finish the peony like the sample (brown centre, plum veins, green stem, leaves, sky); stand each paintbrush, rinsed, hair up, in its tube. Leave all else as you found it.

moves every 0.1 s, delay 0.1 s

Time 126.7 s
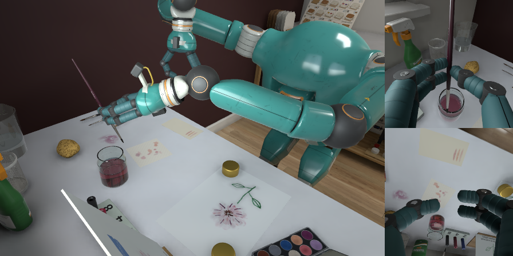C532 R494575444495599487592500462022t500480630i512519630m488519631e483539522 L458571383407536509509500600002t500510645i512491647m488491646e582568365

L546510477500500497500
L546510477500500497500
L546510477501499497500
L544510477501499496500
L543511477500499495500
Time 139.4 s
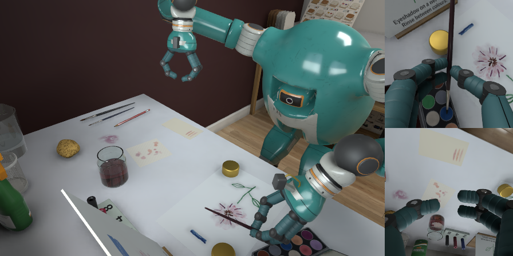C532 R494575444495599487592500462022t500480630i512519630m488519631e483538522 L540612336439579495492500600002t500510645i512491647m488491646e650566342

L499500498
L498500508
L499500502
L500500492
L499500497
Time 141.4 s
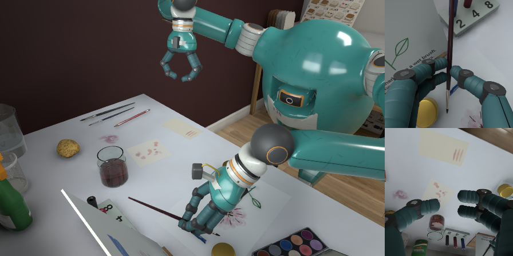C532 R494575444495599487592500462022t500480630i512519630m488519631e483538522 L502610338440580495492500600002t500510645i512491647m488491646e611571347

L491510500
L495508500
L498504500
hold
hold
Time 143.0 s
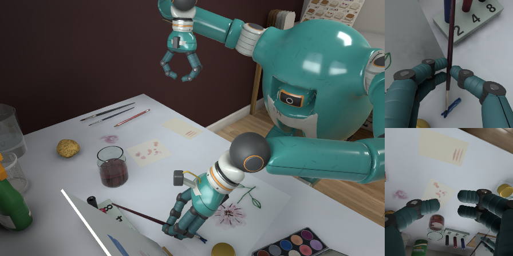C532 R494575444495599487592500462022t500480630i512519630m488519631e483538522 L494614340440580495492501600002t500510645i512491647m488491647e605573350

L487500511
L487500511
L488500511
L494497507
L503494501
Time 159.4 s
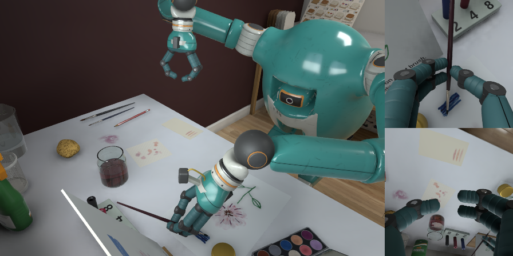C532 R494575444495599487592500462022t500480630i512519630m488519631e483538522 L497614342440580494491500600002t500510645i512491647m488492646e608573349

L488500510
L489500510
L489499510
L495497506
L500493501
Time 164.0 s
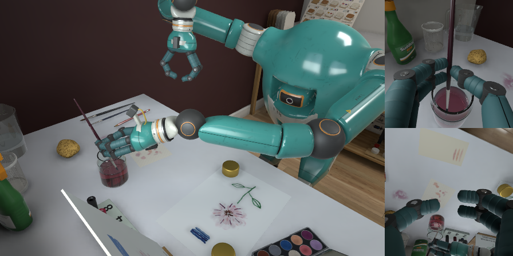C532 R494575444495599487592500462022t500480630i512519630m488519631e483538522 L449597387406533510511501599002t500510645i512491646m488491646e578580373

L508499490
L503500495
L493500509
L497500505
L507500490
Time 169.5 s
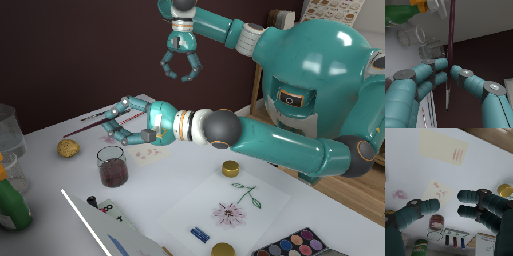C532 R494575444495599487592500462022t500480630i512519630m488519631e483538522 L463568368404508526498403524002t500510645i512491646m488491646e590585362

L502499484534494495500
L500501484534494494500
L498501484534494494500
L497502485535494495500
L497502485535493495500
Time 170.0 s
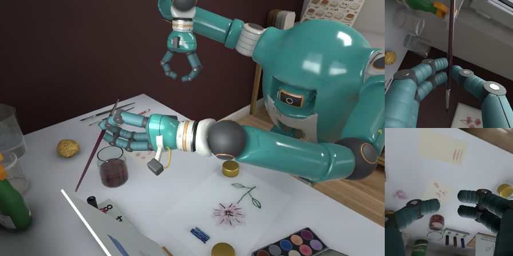C532 R494575444495599487592500462022t500480630i512519630m488519631e483538522 L463568359402504518489409460002t500510645i512491646m488491646e592586361

L496502485535493495500
L496500485534494496500
L496501485535494498500
L496502485535494498500
L496502485535494498500
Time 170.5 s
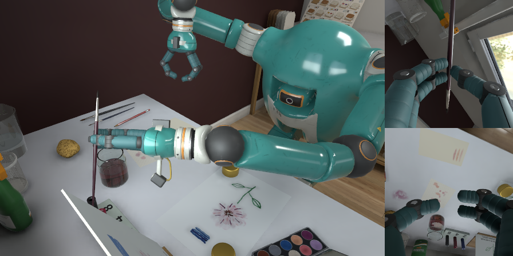C532 R494575444495599487592500462022t500480630i512519630m488519631e483538522 L461569351400502509491452412002t500510645i512491646m488491646e591584361

L497501486533494499500
L497501489527495500500
L498501492519497500500
L499501496510499500500
hold
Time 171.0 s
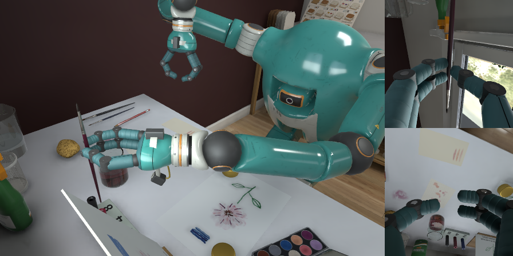C532 R494575444495599487592500462022t500480630i512519630m488519631e483538522 L459569345400502502498499400002t500510645i512491646m488491646e589583362

L500500500
hold
R498500500500499500500
R489500501500497500500 L500501500
R476501501500493500500 L499502500
R462502502500489500500 L498504501
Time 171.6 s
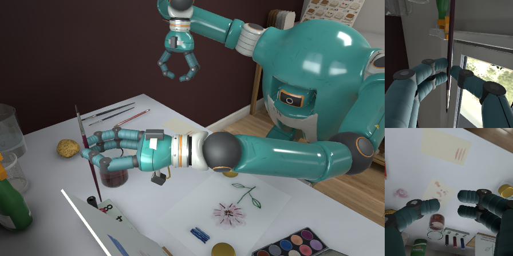C532 R491575444495599487594500465022t500480630i512519630m488519631e483538522 L459570345400502502498500400002t500510645i512491646m488491646e589583362

R452502503500487500500 L497506501
R448501503500486500500 L498506501
R446502503500485500500 L498506502
R447502503501485501500 L498504502
R448502503500485501500e497502487 L499503501
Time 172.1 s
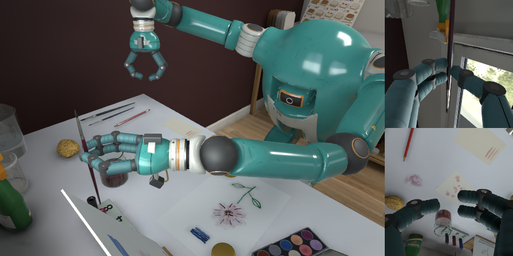C532 R465576446500599486599499489022t500480630i512519630m488519631e483542523 L458572345400502502498500400002t500510645i512491646m488491646e588584364

R447502502500485501500e497501482
R446502502500485501500
R448501502500485501500
R450501502499486501500
R461501501499489501500
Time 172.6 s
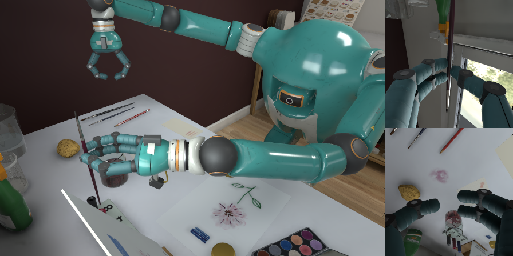C532 R437577448503599486599499516022t500480630i512519630m488519631e481544512 L458573345400502501499500400002t500510645i512491646m488491646e588585364

R473500501500492501500
R486499500
hold
hold
hold
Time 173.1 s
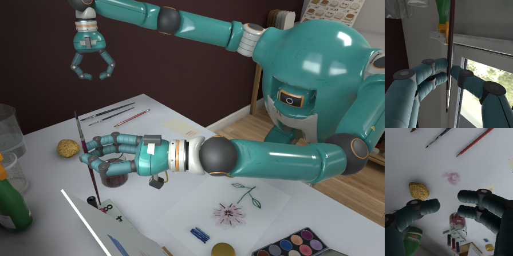C532 R427578449504599486597499526022t500480630i512519630m488519631e481543500 L458573346400502502498499400002t500510645i512491646m488491646e588585364

L499504499
L499508498500500501500
R499500500 L499512499
L500512499
R500500500500499500500 L500510500
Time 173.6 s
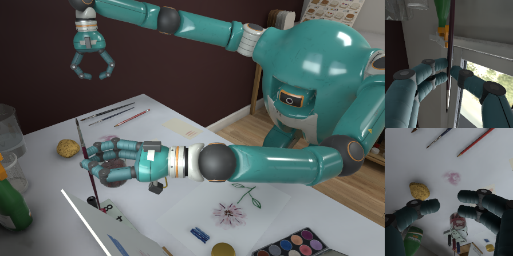C532 R427578449504599486597500526022t500480630i512519630m488519631e481543500 L458576345400501502498499400002t500510645i512491646m488491646e587587365

L500509499
L500507500
L500505500
hold
L500501500
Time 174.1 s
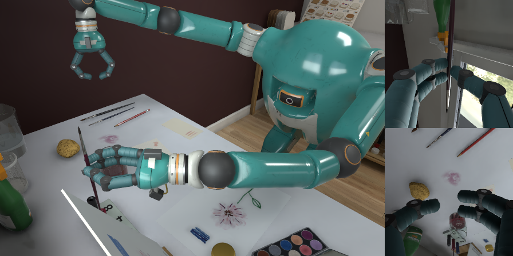C532 R427578449504599486596500526022t500480630i512519630m488519631e481543500 L458580345400501502498500400002t500510645i512491646m488491646e587589367

hold
hold
L500503500
L500507501
L500513501
L500516500
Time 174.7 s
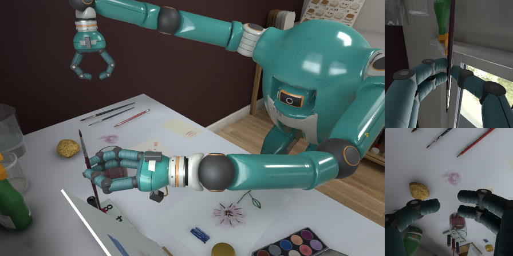C532 R427578449504599486596500526022t500480630i512519630m488519631e481543500 L458582345400501502498499400002t500510645i512491646m488491646e587590367

L501518500
L501517500
L500513500
L500509500t500490495i500508497m500509496
Lt500496499i500503499m500503499
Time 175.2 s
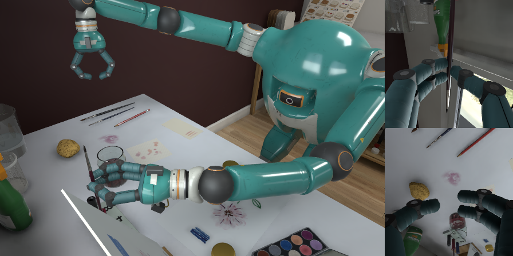C532 R427578449504599486596500526022t500480630i512519630m488519631e481543500 L458590345400501502498499400002t500510645i512491646m488491646e587595370

Lt500501500i500499500m500499500
Lt500502500i500498500m500498500
Lt500503500i500497500m500497500
Lt500504500i500496500m500496500
Lt500509500i500491500m500491500
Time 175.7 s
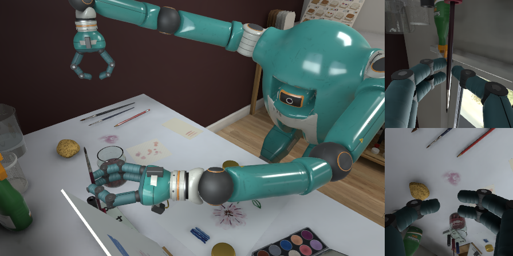C532 R427578449504599486596500526022t500480630i512519630m488519631e481543500 L458591345400501502498500400008t500513645i512488647m488489647e587596370

Lt500507500
hold
hold
hold
hold
R500501502501509499500t500501500i500499500m500499500 L507494500500500499500
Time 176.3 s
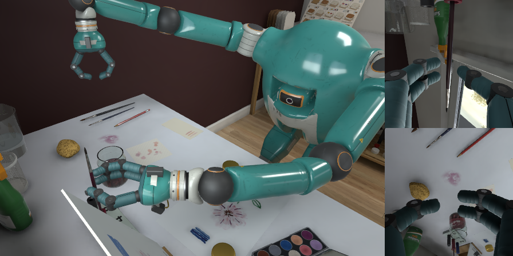C532 R427578449504599486596500526022t500480630i512519630m488519631e481543500 L458591345400501502498500400024t500521645i512480647m488480647e587596370

R499503505501519498500 L514487499
R498504508502528497500 L522481499500501499500
R498506510502535496500 L527478500498502498500
R498507510502538496500e499500511 L533478498488504498500
R498506510502538496500 L537480496477505498500
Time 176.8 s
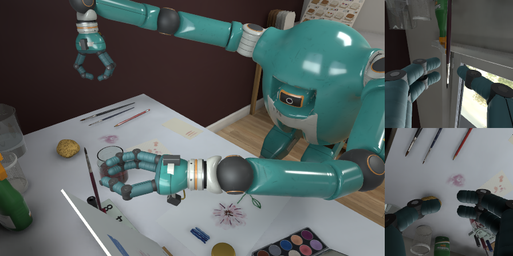C532 R426580453503599488598494481020t500481630i512518630m488518631e481544503 L468582344400503503497496400024t500521645i512480647m488480647e598592360

R498506510503538496500 L539485493467506498500
R498506510503538496500 L538489492462507498500
R498506511502538497500 L537492492459508500500
R498506511502538497500 L535492492459508501500
R498506511502538497500 L533494492458508502500
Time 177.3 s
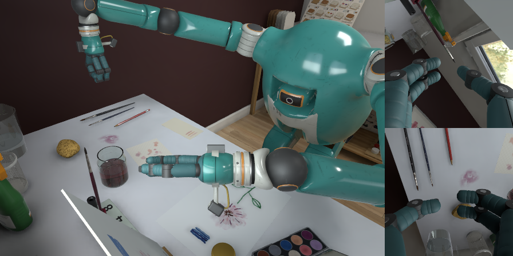C532 R425583458503599490562491422020t500481630i512518630m488518631e480545507 L489576340401509511486436424024t500521645i512480647m488480647e616588349

R498506510502538497500e501499509 L530495492458509502500t500504500i500496500m500496500
R497507510502538497500 L527497493459509503500t500513500i500488500m500488500
R497506510502538497500 L526497493459509503500t500520500i500480500m500480500
R498507510502538498500 L524499494458509504500t500522500i500478500m500478500
R498506511502539498500 L523500494458509504500t500515500
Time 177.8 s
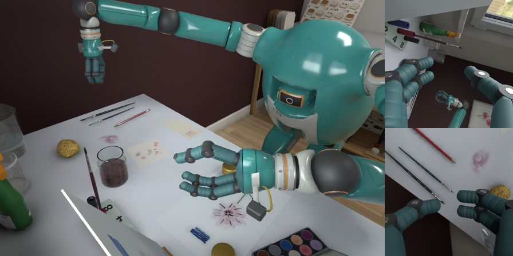C532 R424586464502600492496493400020t500481630i512518630m488518631e480546511 L504574336403515517484402492052t500535646i512466647m488467647e628589346

R498506511502539498500 L521501495458509505500
R498506511502538498500 L521501495459509505500
R498506510502538498500e502499508 L520502494459510505500
R498506509502538499500 L520501494459511506500
R497506510502538499500 L520501495459511507500
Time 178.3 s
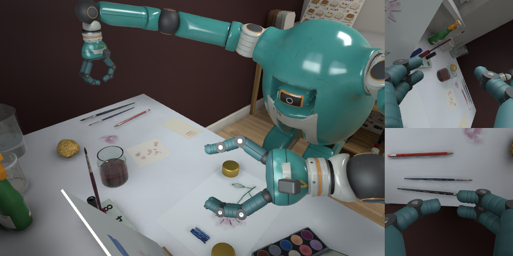C532 R423590470502600495432497427020t500481630i512518630m488518631e480547516 L516575333404520520498423564075t500546646i512455647m488455647e636591346

R497507511501538499500 L520502495460511507500
R498506511501538499500 L519501495460511507500
R498506510502538499500 L519502495462511507500
R498506510502539499500 L515501496469510506500
R498506510501539500500e501499508 L510501497479507504500
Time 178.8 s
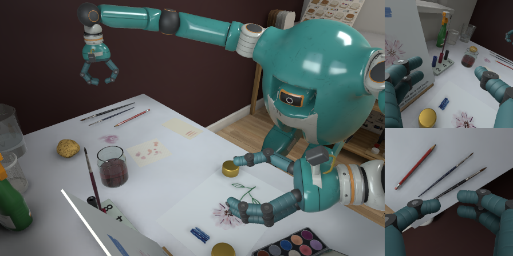C532 R422593475501600497401501489020t500481630i512518630m488518631e481548519 L526576331406523524521485597075t500546646i512455647m488455647e642593347

R498506511501538500500e502499509 L505501499489503502500
R498506511501538500500e500500506 L502500500496501500500
R498507510502538500500e501500505
R498506509501536500500 L500499500500500500500
R498505508501529500500 L500501500
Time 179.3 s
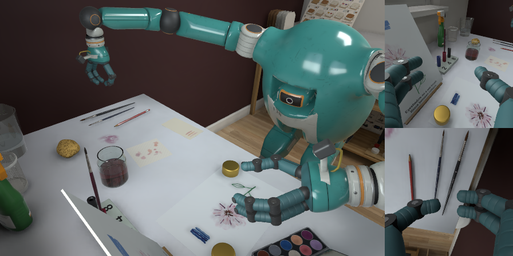C532 R420597481500600499421501561020t500481630i512518630m488518631e481548523 L528576330406524525526500597075t500546646i512455647m488455647e643593347

R498503506501521500500
R499501503501511500500
hold
hold
R501510500
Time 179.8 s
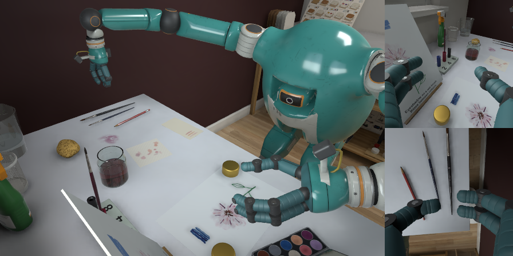C532 R420598483501600500435500576020t500481630i512518630m488518631e481548524 L528576330406524525526500597075t500546646i512455647m488455647e643593347

R501523501499500501500
R500537502
R500544502
R501543501
R501537501500501500500
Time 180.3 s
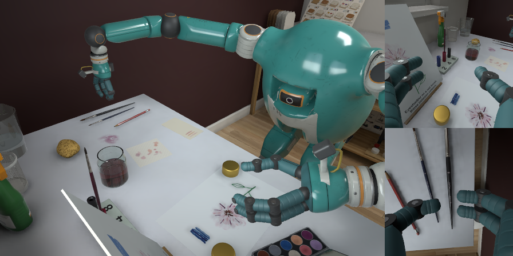C532 R420614484500600500435500576020t500481630i512518630m488518631e481553527 L528576330406524525526500597075t500546646i512455647m488455647e643593347

R500529501e499506500
R500522500500500500500
R500514500
R500510500
R500505500
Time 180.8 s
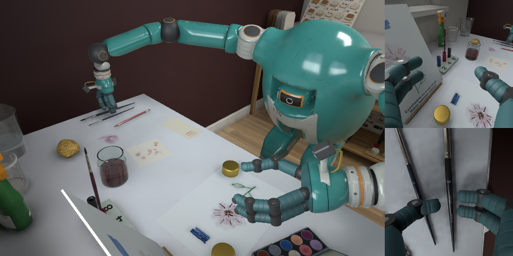C532 R420627484500600500435500576020t500481630i512518630m488518631e481557526 L528576330406524525526500597075t500546646i512455647m488455647e643594347

hold
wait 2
R499501501
R498502502
R498502502
R499502501
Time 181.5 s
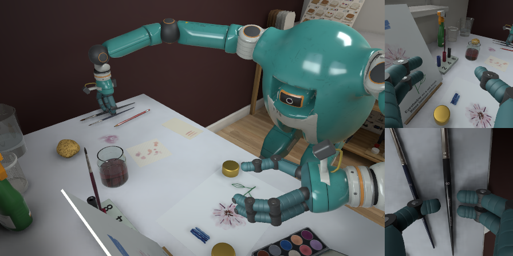C532 R420628484500600500435500576020t500481630i512518630m488518631e481558526 L528576330406524525526500597075t500546646i512455647m488455647e643594347

hold
R501502500
hold
R500502500
hold
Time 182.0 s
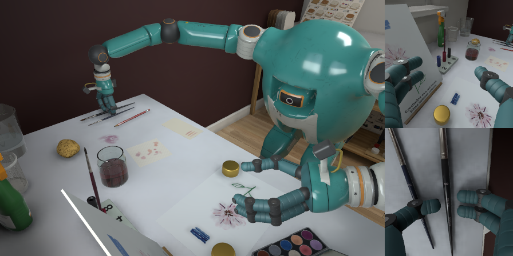C532 R419628484500600499435500576020t500481629i512518630m488518631e481558526 L528576330406524525526500597075t500546646i512455647m488455647e643594347

hold
hold
hold
Rt500504500i500496500m500496500
Rt500505500m500495500
Ri500495500m500495500
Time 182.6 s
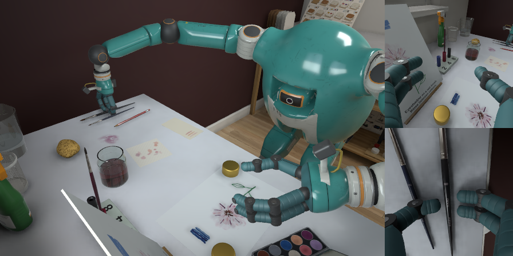C532 R419628484500600499435500576019t500481629i512517630m488517631e481558526 L528576330406524525526500597075t500546646i512455647m488455647e643594347

Rt500503500i500495500m500495500
Rt500503500i500495500m500495500
Rt500503500i500495500m500495500
Rt500503500i500495500m500495500
R500501500t500499500i500500501m500499500
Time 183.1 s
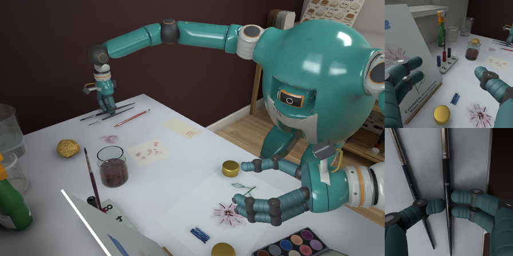C532 R419628484500600500435500576006t500487629i512510630m488510631e481558526 L528576330406524525526500597075t500546646i512455647m488455647e643594347

Rt500501499i500500499m500499499
Rt500502498i500499498m500499498
hold
Rt500503498i500498499m500498499
R500501500t500503499i500498500
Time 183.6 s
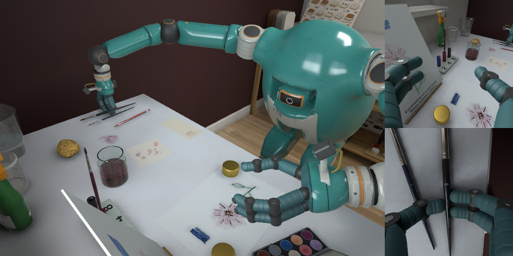C532 R419628484500600500435500576005t500488629i512509630m488509630e481558526 L528576330406524525526500597075t500546646i512455647m488455647e643594347

hold
hold
hold
R500499500
R500495500
R499490500
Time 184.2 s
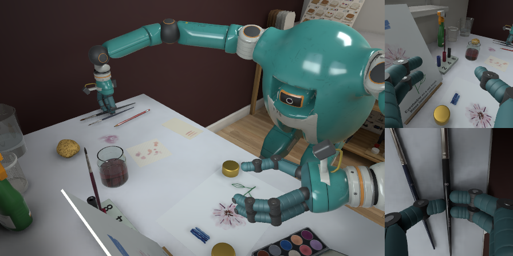C532 R420628484500600500435500576004t500488629i512509630m488509630e481558526 L528576330406524525526500597075t500546646i512455647m488455647e643594347

R500484499500499501500i500498499m500497499
R503470491497493503500
R506456482493487505500
R508450476491484507500i500497499
R509451474490482508500
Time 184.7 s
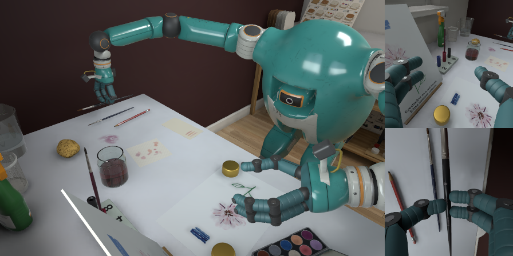C532 R421613479494600493426500567003t500489629i512509630m488508630e482553529 L528576330406524525526500597075t500546646i512455647m488455647e643594347

R510455471489478511500
R511460467489473514500
R512467465489471516500e507489513
R512472464489470518500
R512475464490471520500
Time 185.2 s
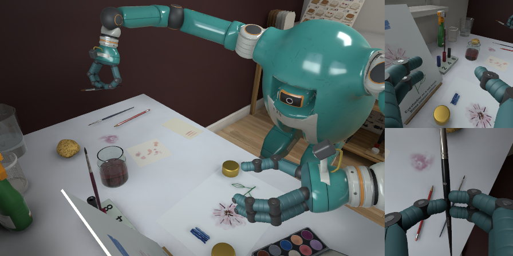C532 R426591461479592468405488528003t500488629i512508630m488508630e485547536 L528576330406524525526500597075t500546646i512455647m488455647e643594347

R513477464492471522500
R512477464493473524500
R512477464493475526500
R512477464495476528500
R512478464497477530500
